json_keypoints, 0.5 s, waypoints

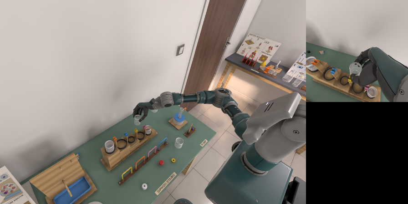R 617 -17 249, -1 55 -83, 100 1 0, 31, tips 15 23 124, 21 70 125, 4 69 125, -12 64 122, -28 66 109. Base. Camera 138 408 1005, 47 -54 -69, -70 -71 8
{"arm": {"points": [618.1, -83.3, 348.6, 591.2, -17.2, 248.8, 642.3, -16.5, 248.6], "thumb": [15.1, 23.3, 123.9], "index": [20.6, 69.5, 125.1], "middle": [4.0, 69.4, 125.0], "ring": [-12.4, 63.9, 121.9], "little": [-27.8, 65.7, 108.9]}, "base": [0.0, 0.0, 0.000]}

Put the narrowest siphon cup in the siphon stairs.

{"arm": {"points": [618.1, -26.4, 295.1, 590.1, 36.7, 195.3, 626.3, 42.0, 195.1], "thumb": [15.9, 33.7, 121.4], "index": [20.7, 62.7, 123.7], "middle": [4.1, 65.6, 124.0], "ring": [-12.4, 64.8, 122.0], "little": [-27.8, 65.6, 108.9]}, "base": [0.1, 0.1, 0.000]}
